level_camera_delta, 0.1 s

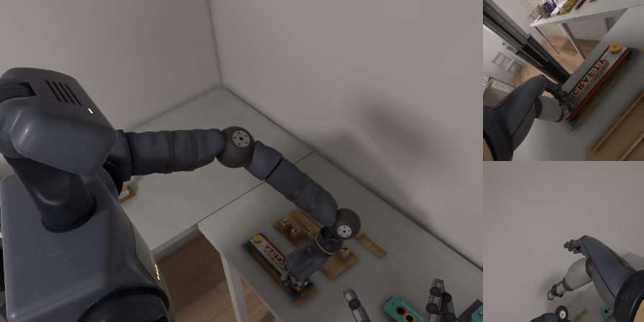R 145 573 332, 9 -3 100, 98 -20 -9, 96, tips 15 -12 123, 21 106 124, 4 106 125, -13 107 122, -28 104 102. L 28 1013 647, -6 100 -1, 96 6 27, 4, tips 26 -40 122, 23 -56 124, 6 -61 125, -10 -42 57, -22 -41 51. Camera 1878, -8 67 74, 99 12 0

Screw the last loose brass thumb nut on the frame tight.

R501501499500500500500 L503501495499469499527t490517502i501486501m501491500r500501506l501502507
